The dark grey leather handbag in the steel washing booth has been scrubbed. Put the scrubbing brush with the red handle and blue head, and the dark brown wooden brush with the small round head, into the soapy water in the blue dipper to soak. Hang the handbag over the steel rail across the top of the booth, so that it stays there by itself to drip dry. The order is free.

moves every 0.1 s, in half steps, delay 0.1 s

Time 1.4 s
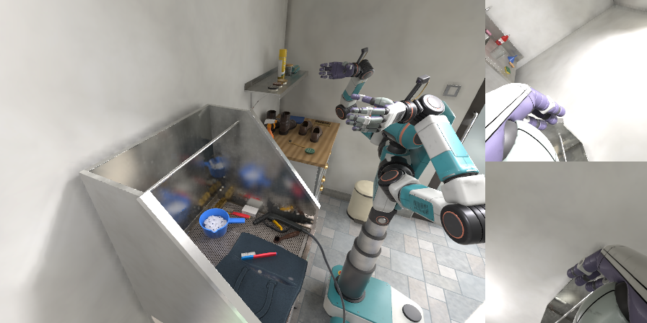C532 R603553525450486414413507549093t515490622i521603619m504605623r487605619l472601598e660629595 L578557410409488540541492591093t515510622i521397619m504395623r487394619l472398598e640611352

hold
Lm500501500
R500500500 Li498500500m500515501r500508502l500502501
Li496500500m500539494r500536501l501519507
Li495500499m501558477r501558485l504543503
Lm502553465r503562465l509561482
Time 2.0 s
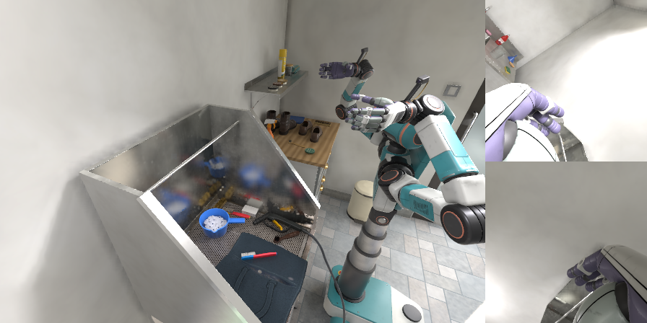C532 R603553525450486414413507549093t515490622i521603619m504605623r487605619l472601598e660629595 L578557410409488540541492591081t515510622i518397619m504432618r487427621l473417605e640611352

Lm502532470r504541461l509550468
Lr503518471l507528470
Lm501503493r501503488l503508483
Lr500501495l502502494
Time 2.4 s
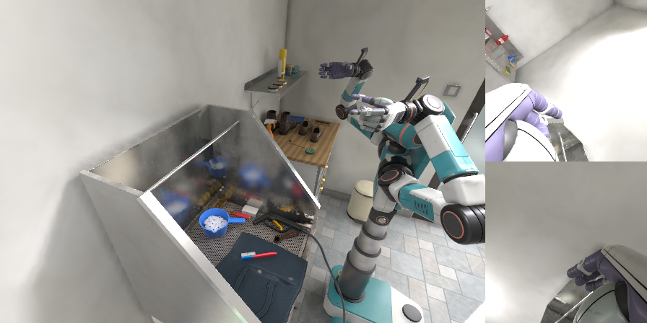C532 R603554525450486414413507549093t515490622i521603619m504605623r487605619l472601598e660629595 L578557410409488540541492591065t515510622i516397619m506463588r491468581l481467574e640611352

R500504500 L500504500r500501497
R500520500e505518503 L500518500l501500498e494520500
R500536502e505532505 L500536500r500501498e489538501
R498546501e505540505 L498546501e485548500
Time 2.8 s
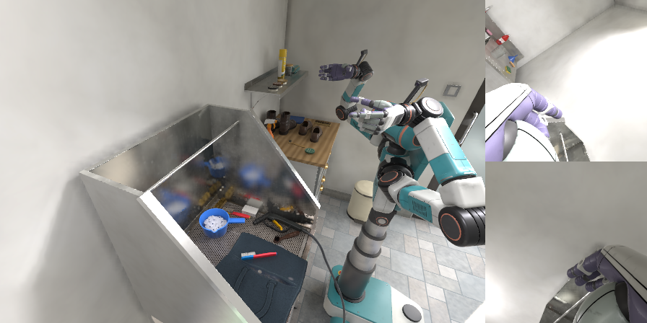C532 R603558525450486414413507549093t515490622i521603619m504605623r487605619l472601598e661633596 L578561410409488540541492591065t515510622i516397619m506463587r491469579l482467571e639616351

R500544500e505540505 L500544500e485546500
R502536499e501534504 L502536499e491540502
R505520497e496522499 L504520499e499530506
R504504499 L504506499e503514505
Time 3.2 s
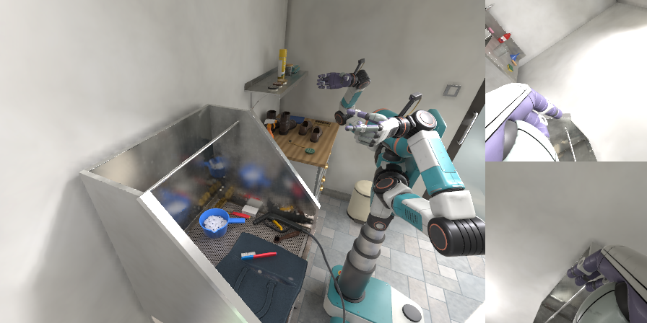C532 R603566525450486414413507549093t515490622i521603619m504605623r487605619l472601598e661640597 L578569410409488540541492591065t515510622i516397619m506463587r491469579l482467570e637625352

R502498499 L502500499
hold
hold
hold
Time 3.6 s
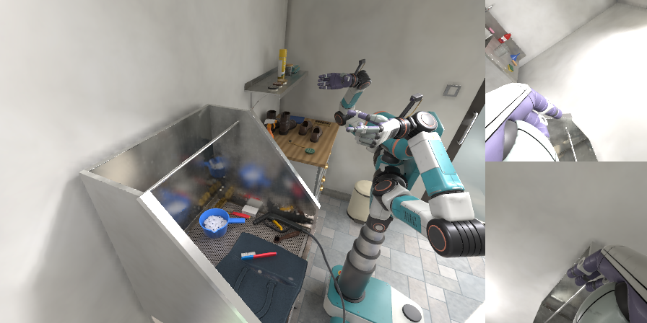C532 R603566525450486414413507549093t515490622i521603619m504605623r487605619l472601598e661640597 L579569409409488540541492591065t515510622i516397619m506463587r491469579l482467570e637625352

L494504499496502501500t500497500i499503501
L489510495489506503500t500493500i499506502
L478516490483510504500t500490500i499509502
L470522488476514506500t500489500i500510503
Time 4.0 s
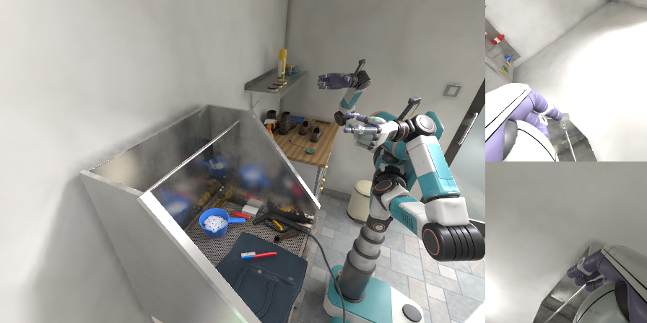C532 R603566525450486414413507549093t515490622i521603619m504605623r487605619l472601598e661640597 L576571409411490544545500590056t515504622i515402620m506463587r491469579l482467570e632631351

L466526489471516507500t500489500i500510502
L464528489469516507500t500489500
L463526491467516506500t500490500i500507501
L463528493467516508500t500492500i500508501
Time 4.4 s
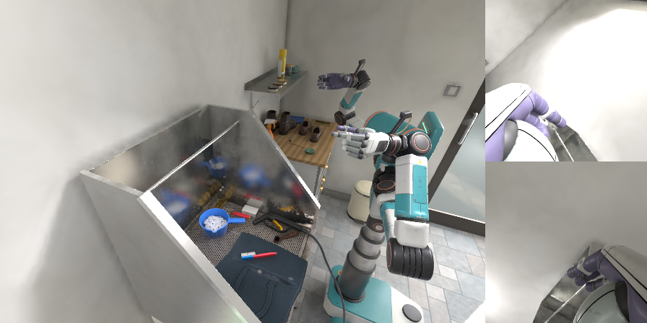C532 R603566525450486414413507549093t515490622i521603619m504605623r487605619l472601598e661640597 L569577406418497557555522581038t515491622i515412622m506463587r491469579l482467570e607652355

L464532495469516509500t500494500i500510501
L464538495469516507500t500495500i500509500
L467542494469516507500t500495500i500504500
L470546496469516507500t500495500i500502500
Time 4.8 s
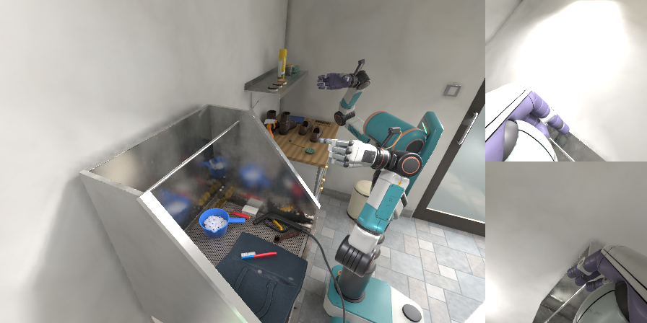C532 R603566525450486414413507549093t515490622i521603619m504605623r487605619l472601598e661640597 L561586406426507566563543565026t515484622i515423623m507463587r491469579l482467570e587670372

L471552501467516506500t500495500i500503500
L472558503467516508500t500499499i500509499m500501499r500500498l501500500
L474564506469516509500t500504500i500501500m499500500r500500499
L475568508469516507500t500502500i499500500
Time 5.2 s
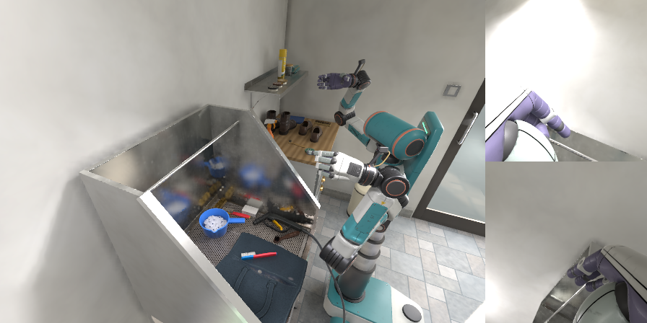C532 R603566525450486414413507549093t515490622i521603619m504605623r487605619l472601598e661640597 L555599406433520572566560545020t515481622i515428623m506464586r491469578l482468570e582685382

L476574513467516506500i500498500l500500501
L480580515467516508500t501487498i501512499m500501498r500501497l500500499
L479584517469516507500t500498500i500501500m501500500r500500499l500500501
L481584518469516507500t500497500i500501500
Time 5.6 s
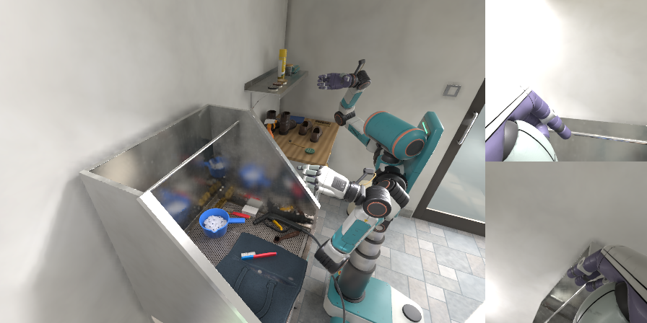C532 R603566525450486414413507549093t515490622i521603619m504605623r487605619l472601598e661640597 L550617410441534573567571521012t516476621i516433623m506464586r491469577l482468569e584699391

L482582520467516506500t499503501i499493501r500500501
L484580521467516506500e522548528
L486578523467518506500t500501500e522542526
L487578526467518506500e526540521
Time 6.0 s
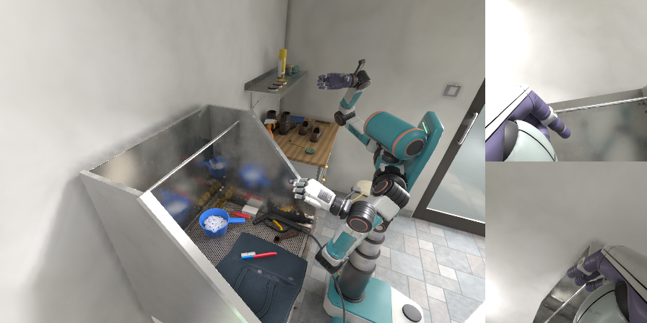C532 R603566525450486414413507549093t515490622i521603619m504605623r487605619l472601598e661640597 L547636414448549570564576494019t515479622i515426623m507464587r491469579l482468571e589711397

L489576526469516509500e527538515
L491574527469516509500e528536513
L492574531467518506500e527530509
L494572532467518506500e529528507
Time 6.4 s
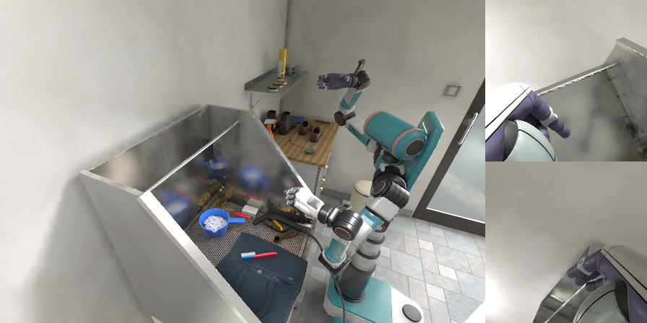C532 R603566525450486414413507549093t515490622i521603619m504605623r487605619l472601598e661640597 L544653420453562563557575468019t515479622i515425623m507464587r491469579l482468571e595719401

L494572532469516507500e529528507
L495570534469516507500e527526507
L497570534467516506500e528522505
L500568533467516506500
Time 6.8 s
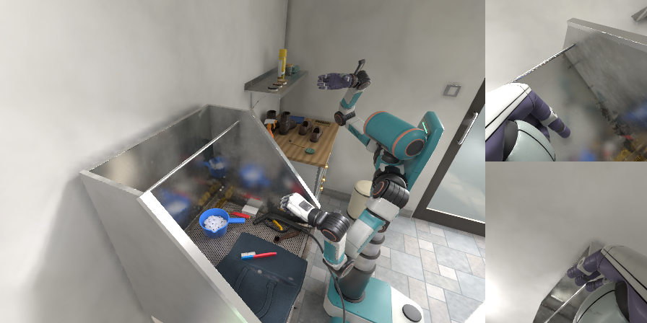C532 R603566525450486414413507549093t515490622i521603619m504605623r487605619l472601598e661640597 L543669427457574552548567444019t515479622i515425623m507464587r491469579l482468571e601724402

L502568533469516507500
L502568533469518507500
L502566532469518507500
L504566532469516507500
